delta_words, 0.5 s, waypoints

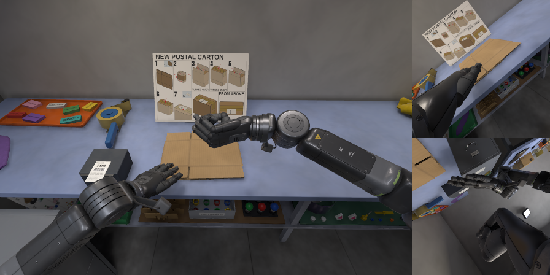R -22 297 418, -72 -18 67, -69 32 -65, 0, tips 21 44 80, 17 47 124, 6 43 74, -10 40 66, -22 39 60. L -121 514 316, 15 98 9, -22 12 -97, 28, tips 55 -104 74, 26 -141 101, 5 -153 102, -18 -145 98, -39 -121 88. Base. Head -2 37. Camera 1360, 0 66 75, 100 0 0

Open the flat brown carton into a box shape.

R right 5 down 36 away 43 tipnear 38 cw 16 tipleft 16t500500500i499501501m500500500r500500500l500500500 L right 89 down 31 away 11 cw 9 tipright 2 open 1t501501500i500497496m500500500l500498497 B500500500
